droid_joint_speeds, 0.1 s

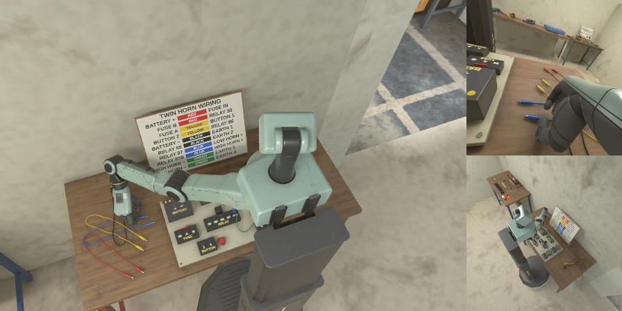R joints -42 47 32 29 -107 -105, 417 413 24, -12 -26 -96, -90 43 0, 9, tips 22 36 128, 23 77 131, 8 52 89, -13 49 80. Torso joints 690. Base. Camera -383 310 1574, 51 -22 -83, -35 -94 3

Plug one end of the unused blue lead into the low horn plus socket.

[0.03, -0.07, 0.00, 0.01, 0.07, 0.01, 0.92, 0.000, 0.000, 0.000, 0.000, 0.000, 0.000, 0.000, 0.000, 0.000, 0.000, 0.000, 0.000, 0.000, 0.000, 0.000, 0.00]
